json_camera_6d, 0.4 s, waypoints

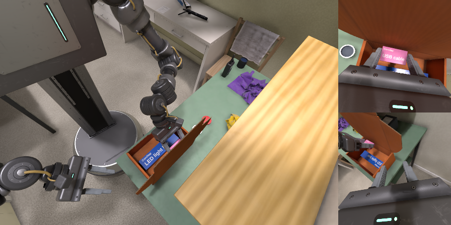R -188 213 481, 75 34 57, 0 86 -52, 45. L 32 140 648, 43 79 43, -70 59 -40, 69. Base. Camera 720, 6 -51 -86
{"right": {"position": [-0.188, 0.213, 0.481], "rotation": [0.661, -0.388, -0.642, 0.001, 0.856, -0.517], "gripper": 0.045}, "left": {"position": [0.032, 0.140, 0.648], "rotation": [0.574, 0.134, -0.808, -0.699, 0.595, -0.398], "gripper": 0.069}, "base": [0.000, 0.000, 0.000]}

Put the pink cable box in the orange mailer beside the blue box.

{"right": {"position": [-0.187, 0.213, 0.481], "rotation": [0.661, -0.388, -0.642, 0.001, 0.856, -0.517], "gripper": 0.045}, "left": {"position": [0.029, 0.169, 0.700], "rotation": [0.575, 0.131, -0.808, -0.698, 0.593, -0.401], "gripper": 0.066}, "base": [0.000, 0.000, 0.000]}
